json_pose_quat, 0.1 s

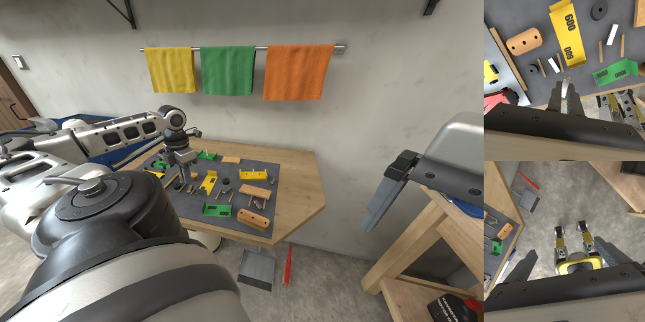R 278 29 282, 0 0 -100, 0 -100 0, 110. L 175 540 91, 0 -1 -100, 22 -98 1, 11. Base. Head 56 32. Camera 90 74 436, 47 70 -54, 83 -56 0
{"right": {"position": [0.278, 0.029, 0.282], "rotation": [0.000, -1.000, 0.000, 0.000], "gripper": 0.110}, "left": {"position": [0.175, 0.540, 0.091], "rotation": [0.005, 0.994, 0.112, 0.000], "gripper": 0.011}, "base": [0.000, 0.000, 0.000], "head": [0.977, 0.566]}

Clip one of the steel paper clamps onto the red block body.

{"left": {"position": [0.136, 0.573, 0.093], "rotation": [0.001, 0.982, 0.189, -0.003], "gripper": 0.000}}
